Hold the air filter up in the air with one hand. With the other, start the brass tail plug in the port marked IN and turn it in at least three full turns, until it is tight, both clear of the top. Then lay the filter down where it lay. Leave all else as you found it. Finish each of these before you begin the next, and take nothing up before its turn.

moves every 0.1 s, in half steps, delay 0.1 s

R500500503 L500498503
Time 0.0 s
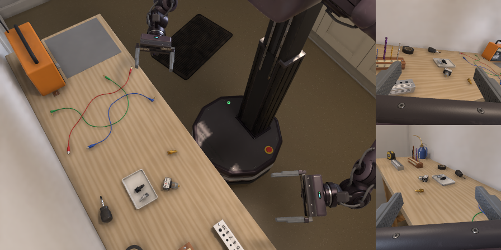C563 R470734426499507400401484500110e484665541 L560725309400507497495476597110e648661370

R500504503 L500502503
R501516501e500518500 L501516501e500518500
R501532501e499534501 L501532501e500536500
R501544501e500544500 L500544503e499544499
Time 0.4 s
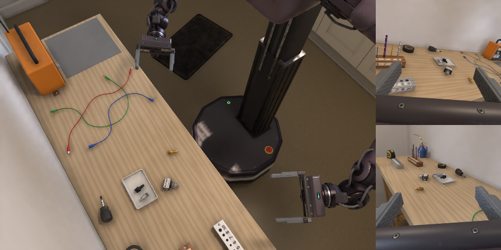C563 R470738426499507400401484500110e484669541 L560729309400507497495476597110e648665370

R500550503e503548494 L500550503e494546497
R500546503e501544496 L501544501e496542499
R501538501e500540500 L503538503e500540500
R501536501e500540500 L501536504e500540500
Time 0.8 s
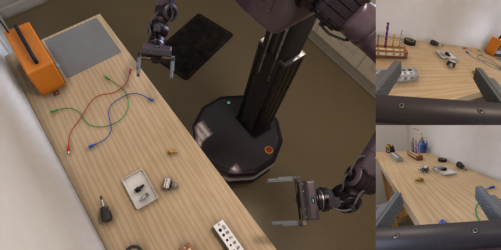C563 R470748426498507400401484500110e484679540 L560740309400507497495475597110e648675369

R501536504e500538500 L501536501e500538500
R501534504e499536501 L501532501e501536499
R501522501e497528506 L500520503e506530503
L500506503
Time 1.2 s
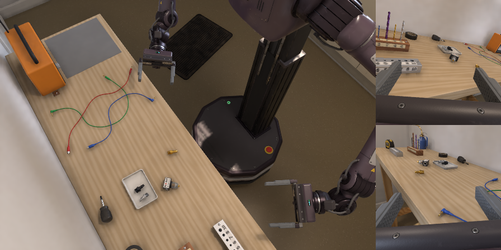C563 R470755426499507400401484500110e484687541 L560747309400507497495476597110e648682370

R500500503
hold
L501500501
hold
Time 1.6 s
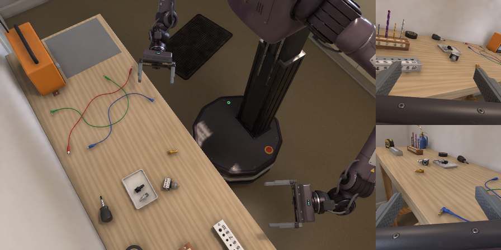C563 R470756426498507400401484500110e484687541 L560747309400507497495476597110e648683370

R501500499500500500468
R504498487503498497500
R506496469509498494500
R509492443514496489500
R512490424518494487500
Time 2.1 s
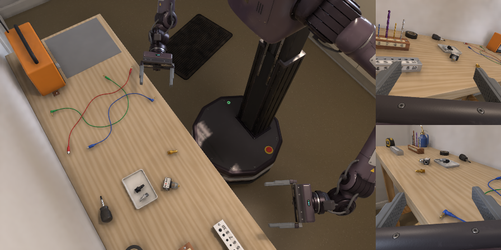C563 R471755421500512401401487499086e482687539 L560747310400507497495476597110e648683370

R513490411521494487500
R518492407523496486500
R519492405524498487500
R519492408523498489500
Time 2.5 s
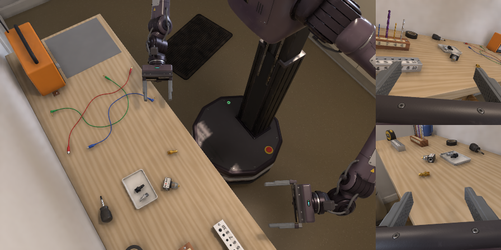C563 R474753400506527404400498494078e477691528 L560747309400507497495476597110e648683370

R519494408523500492500
R519496408521502493500
R520496407520504494500
R520498407520506497500
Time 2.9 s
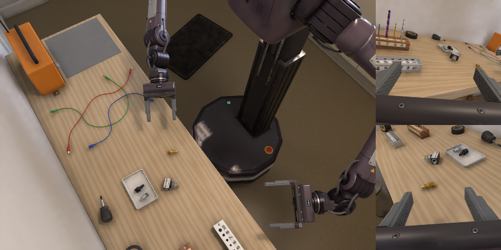C563 R479753379507542410400506495078e473697510 L560747309400507497495476597110e648683370

R522500408518510502500
R523502410518512502500
R523502410517514503500
R522502411516516504500
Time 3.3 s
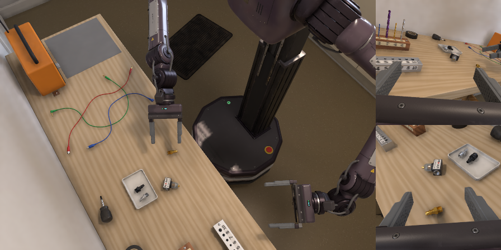C563 R483753357501555416400506503078e475701488 L560747309400507497495476597110e649683370

R522504420513518504500
R520504432511518506500
R516504453507512504500
R509502475503508503500
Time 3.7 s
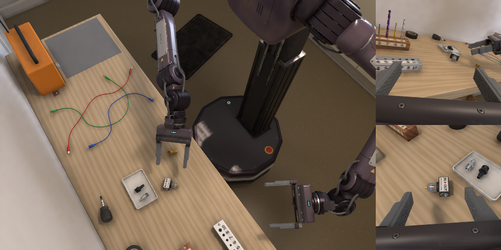C563 R488754340488562423401501516078e481702469 L560747309400507497495475597110e649682370

R501500493
hold
hold
hold
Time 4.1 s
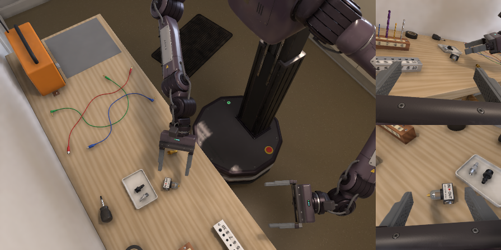C563 R489755338486563424402500518078e482702467 L560747309400507497495476597110e649682370

R501498501
hold
R501496504
L500498503
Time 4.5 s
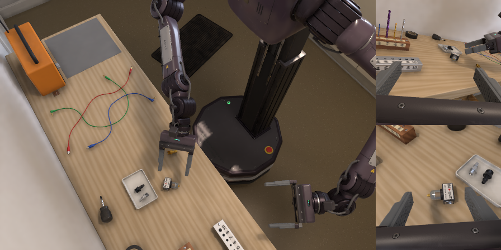C563 R489755337486563424402500518078e482702467 L560747309400507497495475597110e649682370

hold
hold
R500506497
R497516491
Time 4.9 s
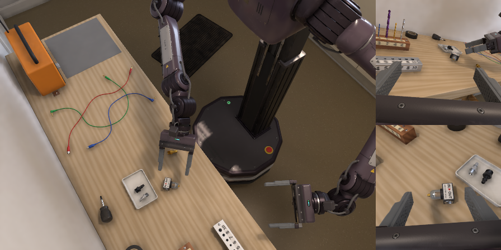C563 R489755337486563424402500518078e483702467 L560747309400507497495476597110e649683370

R496530484
R494540477
R494542477
R494536480
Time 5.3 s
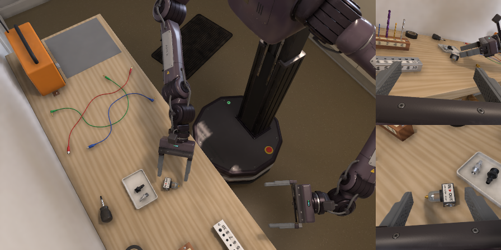C563 R488763333486563424402500518078e487701460 L560747309400507497495476597110e649683370

R497526486
R499518490
R499510496501500501500
R499504499
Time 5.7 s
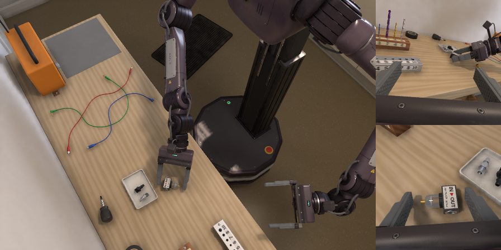C563 R487769329486563424402500518078e490700455 L560747309400507497495476597110e649683370

R499502501
hold
hold
hold
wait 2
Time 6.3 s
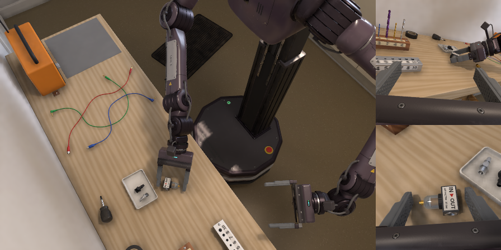C563 R487769329486563424402500518078e491700455 L560747309400507497495476597110e649683370

R501498504
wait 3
R500498503499500499460 L500498503500500500460
R500496503499500499460 L500498503500500500460
R500498503500500500460 L500498503500500500460
hold
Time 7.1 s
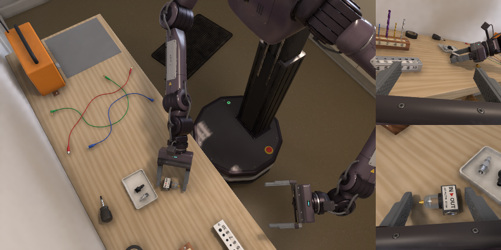C563 R487769329486563424402500518071e491700455 L560747309400507497495475597110e648683370

R501498504499500501460
R501496504499500501490 L501496504500500500460
R500496503500500500490 L501496504500500500473
R500498503500500500490
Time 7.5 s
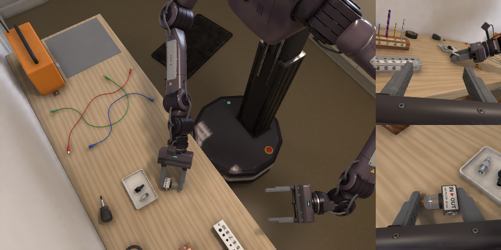C563 R487769329486563424402500518055e491701455 L560747309400507497495475597061e649682370

hold
hold
R501492504
R501482504
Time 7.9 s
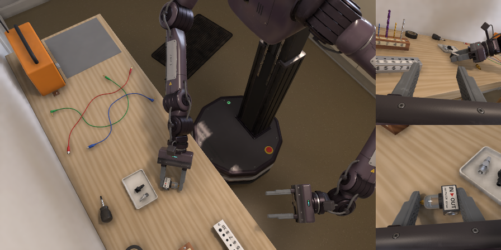C563 R487769329486563424402500518055e490701456 L560747309400507497495475597056e649682370

R499470504499496499500
R499456507496490499500
R497450514492480500500 L493498507499500499500
R496452521486468500500 L480498514499502493500
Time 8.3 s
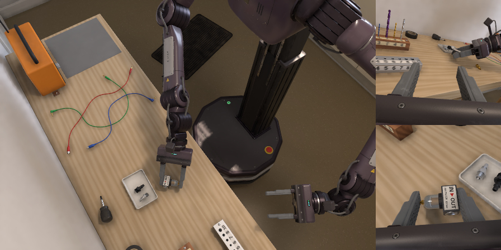C563 R487762330490561422401501513055e484699460 L560747309400507497495475597056e649682370

R496456524484460498500 L459498527499506487500
R496458527483456500500e463482528 L436498541499508479500
R497460528482454501500 L420500550499508473500
R497460531482452501500 L415502559497508472500
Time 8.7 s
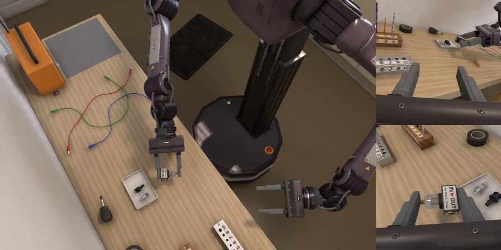C563 R486753335515552416402500482055e475695467 L549747316402520501497477597056e649678367

R498460530483452503500 L415504562496508473500
R498462530484452504500 L416506563493506476500
R501464533486452506500 L418506565493502479500
R500464534486452506500 L420508567492500480500
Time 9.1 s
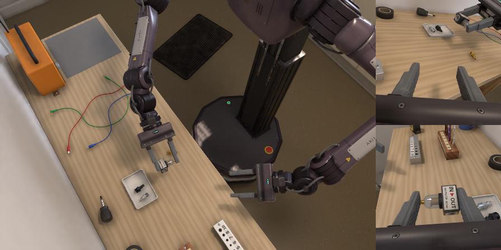C563 R485744341544542421415493449055e469687466 L529749329408538505497481598056e646677361

R501464535487452504500 L423510570490498482500e468538487
R503464534489452506500 L425512572490496484500e465552498
R501466535489452508500 L427514572490494487500e460564511
R501466535489450508500e513438434 L432516570489490489500e457574528
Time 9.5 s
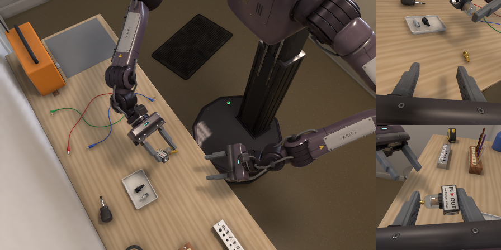C563 R485737348569538438439484423055e467675457 L511752344414550500493488599056e639688361

R500466534490452507500e522448436 L434516573489488491500
R500468534493454507500e526462441 L440518573489486494500
R503476531496460507500e534480449 L453516563489488497500
R501482524497472506500e531494461 L469510545492490497500
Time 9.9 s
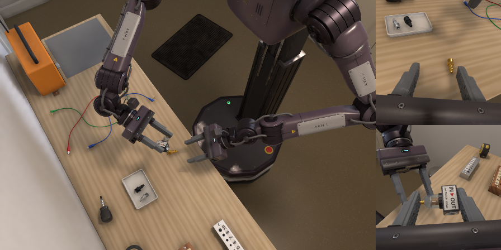C563 R484731355585539463471476407055e472666446 L497756359417555488483497599056e629704371

R503488514497486503500e521502476 L483506525496494499500
Re511504489
R504496504500498500500
hold
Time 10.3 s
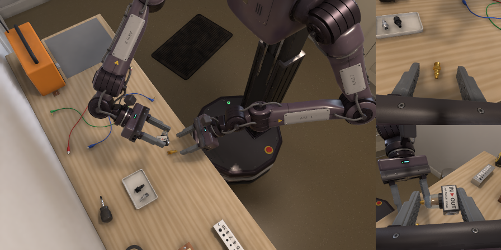C563 R484729357587540471480474405055e474665443 L493757363418555483480500598056e627707374

hold
hold
L501498504
R501498507
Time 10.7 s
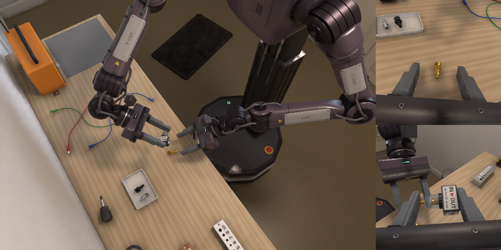C563 R485729357587540472481475405055e474665443 L494757363418555483480500598056e627707374

L501498504
hold
hold
L496504501500500500476
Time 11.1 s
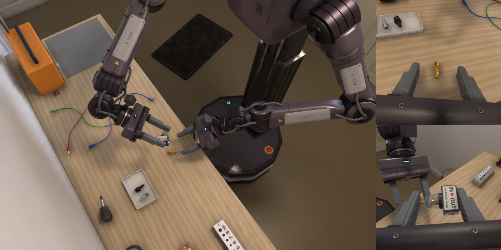C563 R484729357587540472481475405055e474665444 L494757364418555483480500598056e627707374

L490512501
L480524500
L473534496499498501500
L473534496
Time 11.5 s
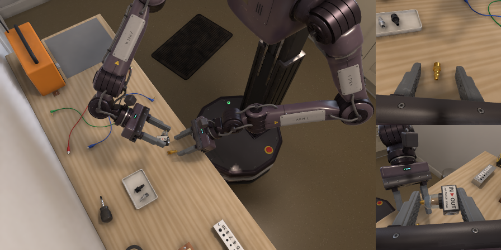C563 R484729357587540472481475405055e474665444 L490763363418555482479500598037e622710376

L477530497
L483522500
L489516500
L494508500
